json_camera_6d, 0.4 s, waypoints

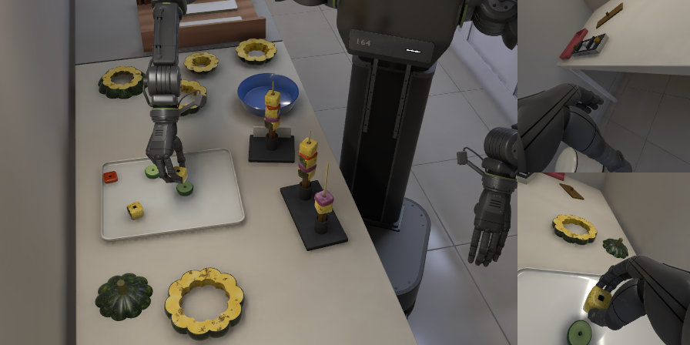R -180 -1 1380, 27 76 59, -34 65 -68, 26, tips 12 20 104, 21 58 105, 6 59 105, -8 34 50, -18 34 45. L 436 137 1245, 0 72 70, 31 -66 68, 81, tips 13 10 103, 18 -89 104, 3 -90 105, -11 -90 102, -24 -88 86. Base. Camera 1850, 0 -72 -70
{"right": {"position": [-0.180, -0.001, 1.380], "rotation": [0.900, 0.024, -0.435, -0.345, 0.650, -0.677], "gripper": 0.026, "thumb": [0.012, 0.020, 0.104], "index": [0.021, 0.058, 0.105], "middle": [0.006, 0.059, 0.105], "ring": [-0.008, 0.034, 0.050], "little": [-0.018, 0.034, 0.045]}, "left": {"position": [0.436, 0.137, 1.245], "rotation": [-0.951, -0.216, 0.221, 0.309, -0.664, 0.681], "gripper": 0.081, "thumb": [0.013, 0.010, 0.103], "index": [0.018, -0.089, 0.104], "middle": [0.003, -0.090, 0.105], "ring": [-0.011, -0.090, 0.102], "little": [-0.024, -0.088, 0.086]}, "base": [0.000, 0.000, 0.000]}

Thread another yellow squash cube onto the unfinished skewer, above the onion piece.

{"right": {"position": [-0.078, -0.012, 1.318], "rotation": [0.951, -0.132, -0.280, -0.115, 0.690, -0.714], "gripper": 0.011, "thumb": [0.014, 0.037, 0.099], "index": [0.019, 0.047, 0.102], "middle": [0.005, 0.049, 0.102], "ring": [-0.008, 0.035, 0.047], "little": [-0.018, 0.035, 0.043]}, "left": {"position": [0.436, 0.137, 1.245], "rotation": [-0.951, -0.216, 0.220, 0.309, -0.664, 0.681], "gripper": 0.081, "thumb": [0.013, 0.010, 0.103], "index": [0.018, -0.089, 0.104], "middle": [0.003, -0.090, 0.105], "ring": [-0.011, -0.090, 0.102], "little": [-0.024, -0.088, 0.086]}, "base": [0.000, 0.000, 0.000]}
